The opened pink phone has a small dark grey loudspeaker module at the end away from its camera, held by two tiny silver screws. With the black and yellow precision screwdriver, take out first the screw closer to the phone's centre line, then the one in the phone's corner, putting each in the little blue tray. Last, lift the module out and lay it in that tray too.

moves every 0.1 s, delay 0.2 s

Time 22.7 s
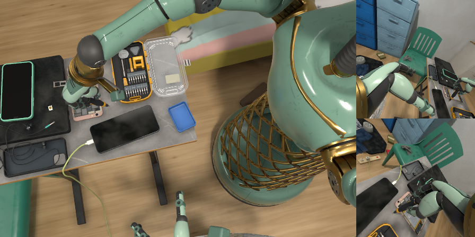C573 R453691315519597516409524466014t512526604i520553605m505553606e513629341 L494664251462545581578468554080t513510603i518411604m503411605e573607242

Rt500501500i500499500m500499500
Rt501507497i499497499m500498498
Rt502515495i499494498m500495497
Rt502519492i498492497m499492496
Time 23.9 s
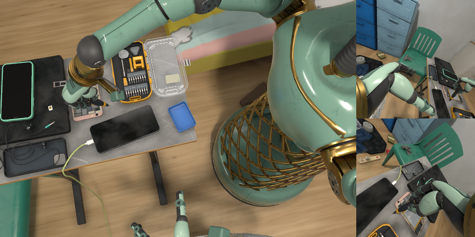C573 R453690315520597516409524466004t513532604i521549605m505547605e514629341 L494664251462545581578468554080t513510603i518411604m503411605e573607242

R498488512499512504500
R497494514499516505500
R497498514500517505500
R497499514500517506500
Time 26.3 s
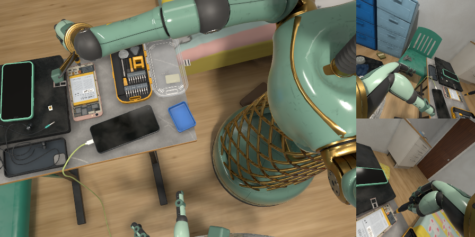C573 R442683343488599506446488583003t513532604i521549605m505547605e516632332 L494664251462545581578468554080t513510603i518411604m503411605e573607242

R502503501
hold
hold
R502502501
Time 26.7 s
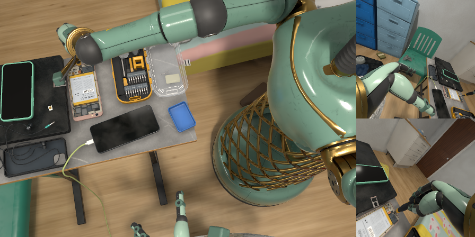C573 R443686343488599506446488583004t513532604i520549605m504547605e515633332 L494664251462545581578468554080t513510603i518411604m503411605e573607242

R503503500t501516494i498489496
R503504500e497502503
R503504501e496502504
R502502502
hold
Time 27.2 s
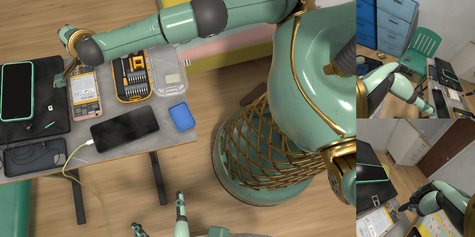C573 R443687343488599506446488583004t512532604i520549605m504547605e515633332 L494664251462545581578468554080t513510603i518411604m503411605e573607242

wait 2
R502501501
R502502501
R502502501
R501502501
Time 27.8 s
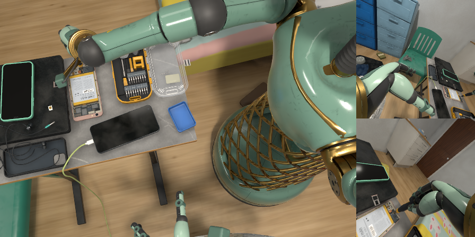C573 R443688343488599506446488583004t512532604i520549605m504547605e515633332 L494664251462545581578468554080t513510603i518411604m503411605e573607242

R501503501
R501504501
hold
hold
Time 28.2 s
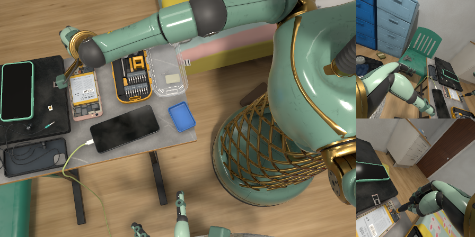C573 R443688343488599506446488583004t512532604i520549605m504547605e515633332 L494663251462545581578468554080t513510603i518411604m503411605e573607242

hold
R501500501
R501496501
R501497501
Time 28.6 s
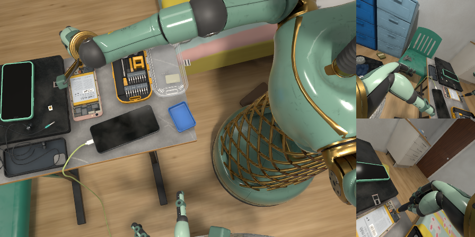C573 R443688343488599506446488583004t512532604i520549605m504547605e515633332 L494664251462545581578468554080t513510603i518411604m503411605e572607242

R502499501
hold
R502500501
hold
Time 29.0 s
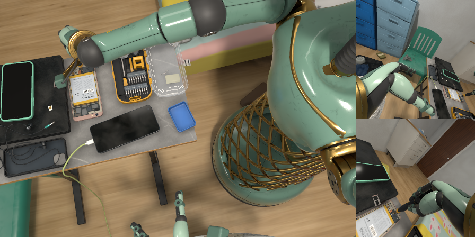C573 R443688343488599506446488583004t512532604i520549605m504547605e515633332 L494664252462545581578468554080t513510603i518411604m503411605e573607242

hold
hold
R502501501
hold
R501501502
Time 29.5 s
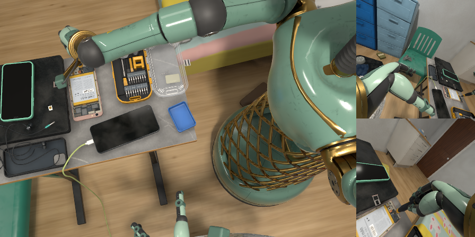C573 R443688343488599506446488583004t512532604i520549605m504547605e515633332 L494664251462545581578468554080t513510603i518411604m503411605e573607242

R501502502
R501503501
R501504501
hold
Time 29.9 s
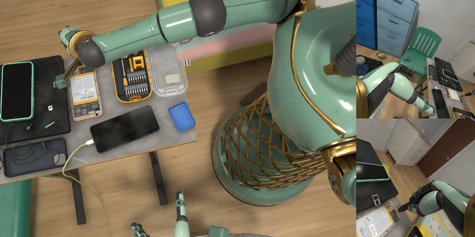C573 R443688343488599506446488583004t512532604i520549605m504547605e515633332 L494663251462545581578468554080t513510603i518411604m503411605e573607242

hold
R501504502500497500500
R501504502500492500500
R501504501500487500500
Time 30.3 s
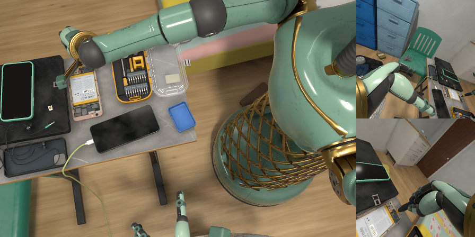C573 R443689343487599506444488582004t512532604i520549605m504547605e515633332 L494663251462545581578468554080t513510603i518411604m503411605e572607242

R502504501501484500500
R502504501501482500500
R501504501500482499500t500516493m501494497
R501504502501482499500
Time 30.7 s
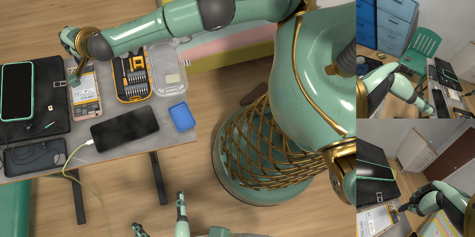C573 R443689343485599504427486567004t512531604i520549605m504547604e518627333 L494663251462545581578468554080t513510603i518411604m503411605e572607242

R501504502501482500500
R501504501500482500500
R501503501500482500500
R501504502501482500500
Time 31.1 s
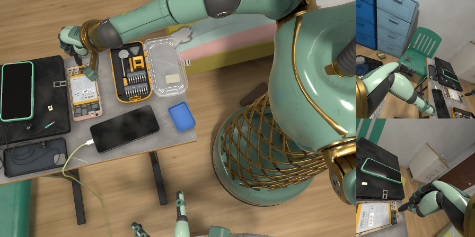C573 R443689343485599502412486545004t512531604i520549605m506547605e519623337 L494663251462545581578468554080t513510603i518411604m503411605e572607242

R502504501501481500500
R502503501500481499500
R501503502500482499500
R500504502501482500500
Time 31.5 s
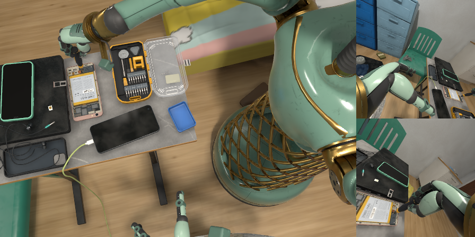C573 R444689343485599499403485519004t512531604i520549605m506547605e519620345 L494664251462545581578468554080t513510603i518411604m503411605e572607242

R501502501501482500500
R502501501501482500500
R501502501500482500500
R501502501500482500500
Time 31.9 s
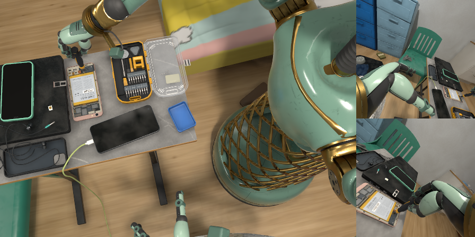C573 R443689343486599497401485492004t511531604i520549605m506548605e518620358 L494664251462545581578468554080t513510603i518411604m503411605e573607242

R501502502501482500500
R501502502501482500500t502516494
R501501502500482500500
R500501502500482500500
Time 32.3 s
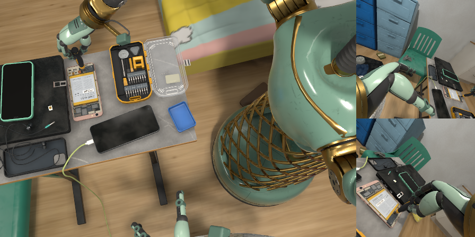C573 R443689343487599494407485466004t512531604i520549605m506548605e516627376 L494663252462545581578468554080t513510603i518411604m503411605e573607242

R500501502501482500500
R501501502501482500500
R501501501501482500500
R501501501501482500500
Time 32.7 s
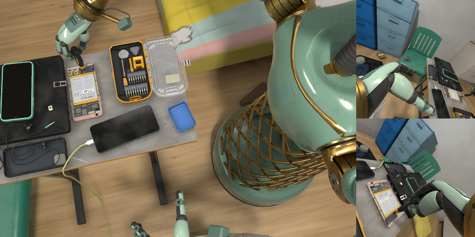C573 R443689344489599492420486442004t512531604i520549605m506548605e514638385 L494663252462545581578468554080t513510603i518411604m503411605e573607242

R501501501501482500500
R501501501501482500500
R501501500501482500500
R501501499500485500500
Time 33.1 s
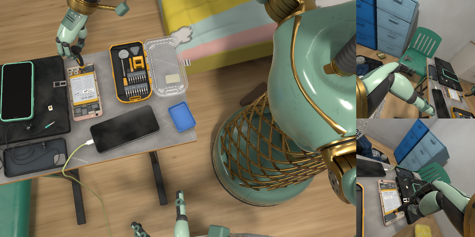C573 R443689345491599491439487422004t512531604i520549605m506548605e511645384 L494663252462545581578468554080t513510603i518411604m503411605e573607242

R502501499500490500500
R502501500500495500500t503516494m499492496
R502501500
hold
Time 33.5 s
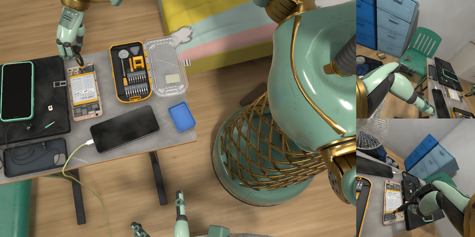C573 R443689345492599489453487413004t512531604i520549605m506548605e508648379 L494664252462545581578468554080t513510603i518411604m503411605e573607242

hold
R502492500
R502485500501502500500
R502489500501514500500
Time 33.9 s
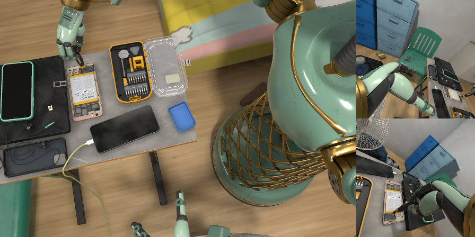C573 R443687345492599489452487413004t512531604i520549605m506548605e508648379 L494664252462545581578468554080t513510603i518411604m503411605e573607242

R503497499500526500500
R504499499499531501500e513481515
R503500498499533501500
R503501497499534501500
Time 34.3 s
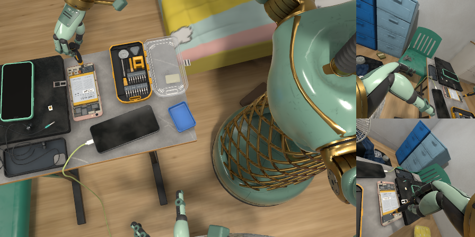C573 R443686345489599493427487433004t512531604i520549605m506548605e514640385 L494663252462545581578468554080t513510603i518411604m503411605e573607242

R503501497499535500500
R503501498499537500500
R502500499499540500500
R501499500500542501500e503489435
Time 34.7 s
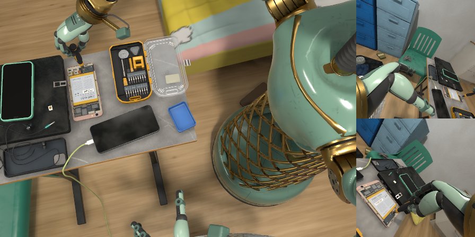C573 R443686344486599499403486479004t512531604i520549605m506548605e517622370 L494663252462545581578468554080t513510603i518411604m503411605e573606242

R500500499500546501500
R499501498499550501500t504516494
R499502497499546501500
R500503497499538500500
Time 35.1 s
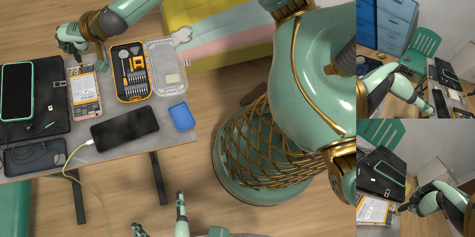C573 R443686344487599508412485546004t512531604i520549605m506548605e517622346 L494664251462545581578468554080t513510603i518411604m503411605e573607242

R500502499500533500500
R501503499500523500500
R503504500499510500500
hold
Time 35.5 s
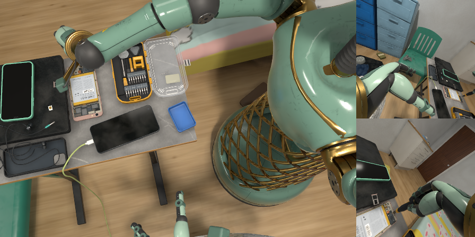C573 R442687342492599513445485582004t513531604i520549605m506547605e512635337 L494664251462545581578468554080t513510603i518411604m503411605e573607242

R502500502
hold
hold
R501501501
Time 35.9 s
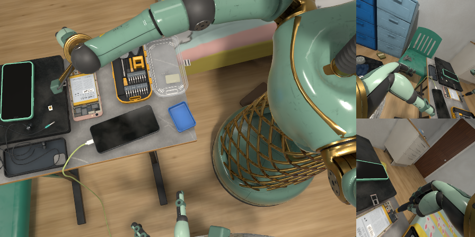C573 R442687342492599512446486583004t513531604i520549605m506547605e511636337 L494663251462545581578468554080t513510603i518411604m503411605e573607242

R501502500
R502502500
R502502501
R502501502
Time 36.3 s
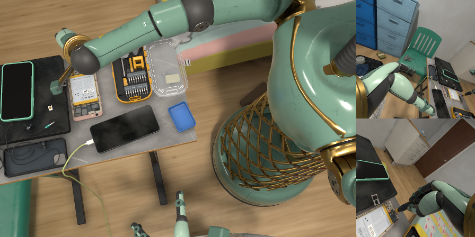C573 R442688342492599512446486583004t513531604i520549605m506547605e511637337 L494664251462545581578468554080t513510603i518411604m503411605e573607242

hold
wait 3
R502501501
hold
R502502501
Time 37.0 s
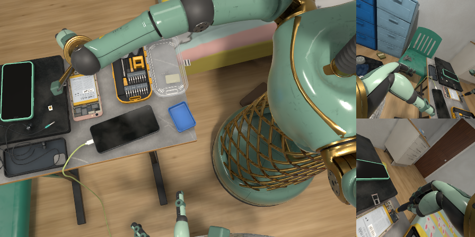C573 R442688342492599512446486583004t513531604i520549605m506547605e511637337 L494664251462545581578468554080t513510603i518411604m503411605e573607242

R502503501
R502504502
R502504502500500500500t501516494m499493497
hold
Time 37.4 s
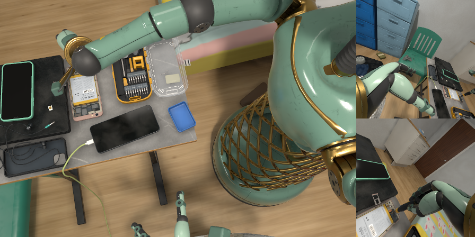C573 R442689342492599512446485583004t513531604i520549605m506547604e511637337 L494663251462545581578468554080t513510603i518411604m503411605e573607242

hold
R501503502500497500500
R501503502500492500500
R502503502501488500500
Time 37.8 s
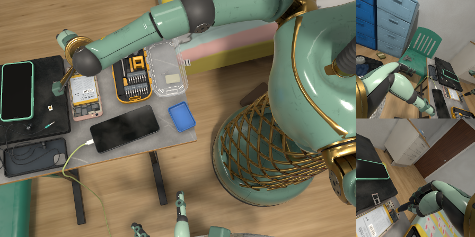C573 R442689342491599513445485582004t512531604i520549605m505547605e511637337 L494664251462545581578468554080t513510603i518411604m503411605e572607242

R502504502501485500500
R502504502500483499500
R502503502500483499500
R502503502501483500500e504488510
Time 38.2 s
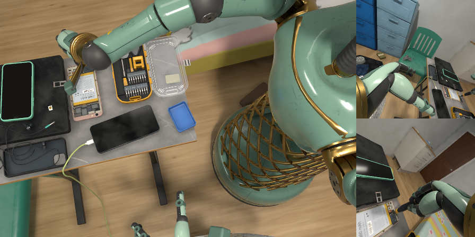C573 R442689342488599511426484566004t513531604i520549605m505547605e514629339 L494663251462545581578468554080t513510603i518411604m503411605e572607242

R501504502501483500500
R501504502500486500500
R502503502500490499500
R502504502500495499500 L500500501
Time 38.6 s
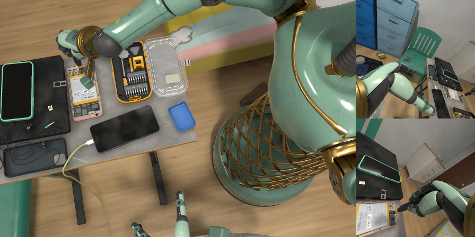C573 R442689342485598510415483549004t513531604i520549605m505547604e516624343 L494663252462545581578468554080t513510603i518411604m503411605e572607242

R501504501
hold
hold
hold
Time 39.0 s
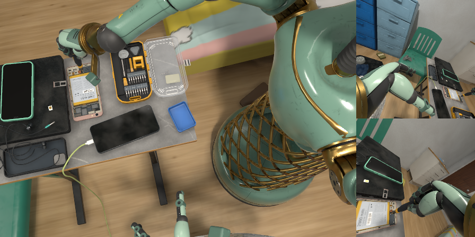C573 R443689342486599509413483545004t513531604i520549605m505547605e517623343 L494663251462545581578468554080t513510603i518411604m503411605e572607242

R501501501
R501499501
R501499501
R502500501
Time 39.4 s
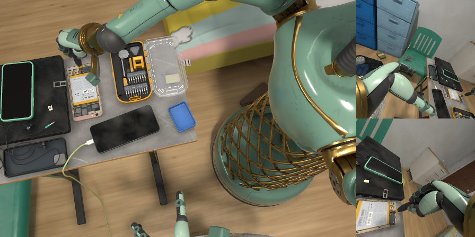C573 R443688342486599509412483545004t513531604i520549605m505547605e517623344 L494664252462545581578468554080t513510603i518411604m503411605e572607242

R503500501
hold
hold
hold
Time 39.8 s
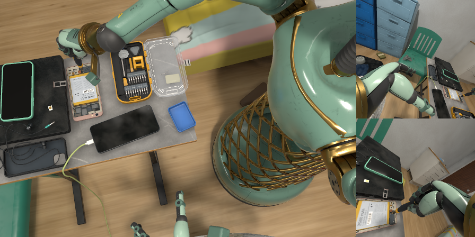C573 R443688342486599509412483545004t513531604i520549605m505547605e517623343 L494664252462545581578468554080t513510603i518411604m503411605e573607242

hold
R501500500
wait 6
Rt500516494
R502501500
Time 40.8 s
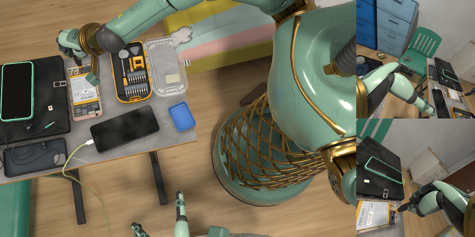C573 R443688342486599509412483545004t513531604i520549605m505547605e517623343 L494664252462545581578468554080t513510603i518411604m503411605e573607242

R502502500
R501502501
hold
hold
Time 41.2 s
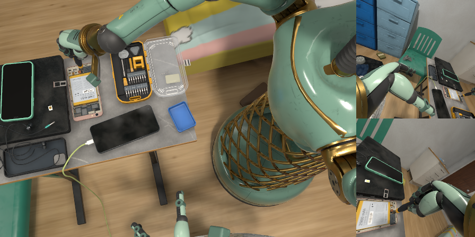C573 R443688342486599509412483545004t512531604i520549605m505547605e517623343 L494663251462545581578468554080t513510603i518411604m503411605e573607242

hold
R501502502500496500500
R501503502500492500500
R501503502501489500500
R501503502501486500500
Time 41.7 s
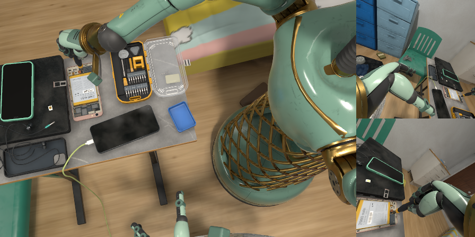C573 R443689342485598509410483540004t512531604i520549605m505547605e518622344 L494663251462545581578468554080t513510603i518411604m503411605e573607242

R501503502501484500500
R501503502500484500500
R501503502500484499500
R501503502501484499500
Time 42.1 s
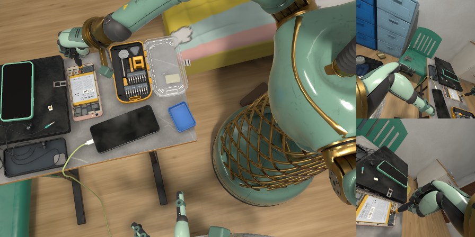C573 R443689342483598506403482519004t512531604i520549605m505547605e519620347 L494663251462545581578468554080t513510603i518411604m503411605e572607242

R501503502501483500500
R501503502501484500500
R501503502500487500500
R501503502500491500500
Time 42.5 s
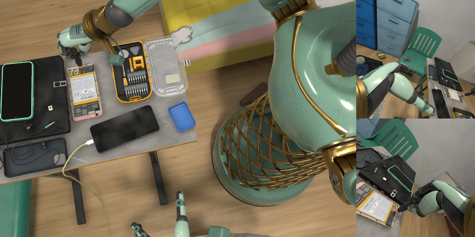C573 R443689343482598504402482494004t512531604i520549605m505547605e518619353 L494663251462545581578468554080t513510603i518411604m503411605e572607242

R501502502500495500500
hold
hold
R501503501500496499500
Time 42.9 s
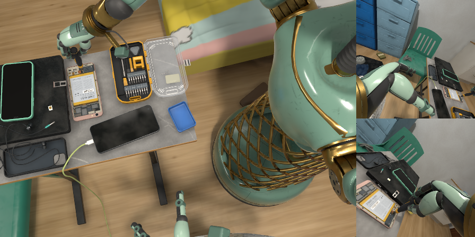C573 R443689343481598502403482486004t512531604i520549605m505547605e518619357 L494664252462545581578468554080t513510603i518411604m503411605e572607242

R501503501501492499500
R500503502501487500500
R500503502500483500500
R500503502500482500500
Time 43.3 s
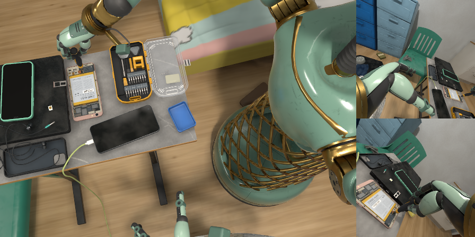C573 R443689343482598501405483475004t512531604i520549605m505547605e517622367 L494663251462545581578468554080t513510603i518411604m503411605e572607242

R500503502501482500500
R501503503501482500500
R501503503501481500500
R500503503501481500500
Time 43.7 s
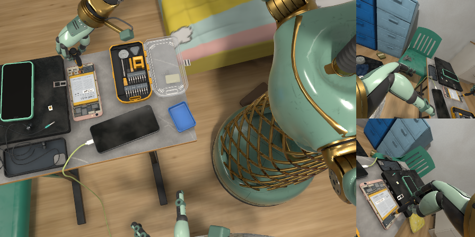C573 R443689343482598497415483450004t512531604i520549605m505547605e515633383 L494663252462545581578468554080t513510603i518411604m503411605e572607242

R500503502501482500500
R501503502501482500500
R501503502501482500500
R500503501500485500500t502515494i498489495
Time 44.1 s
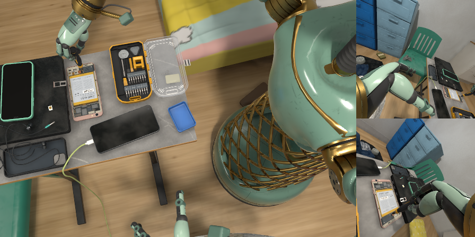C573 R443689344483598494432484428004t512531604i520549605m505547605e513643386 L494663252462545581578468554080t513510603i518411604m503411605e572607242

R501503501500489500500
R501503501500494500500
R501502500
hold
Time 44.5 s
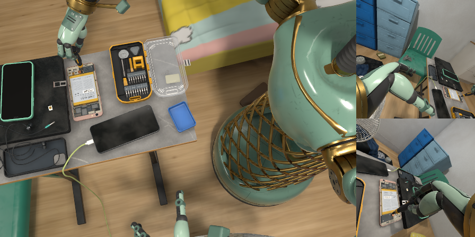C573 R442689344484598491445484418004t512531604i520548604m505547605e511646385 L494663252462545581578468554080t513510603i518411604m503411605e572607242

hold
hold
hold
hold
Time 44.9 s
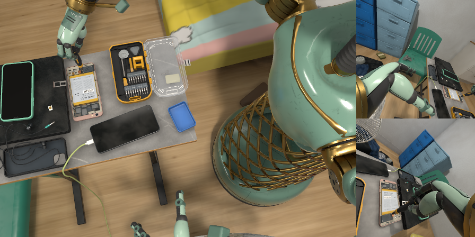C573 R442689344484598491445484418004t511531604i520548604m505547605e511646385 L494663252462545581578468554080t513510603i518411604m503411605e572607242

hold
hold
hold
hold
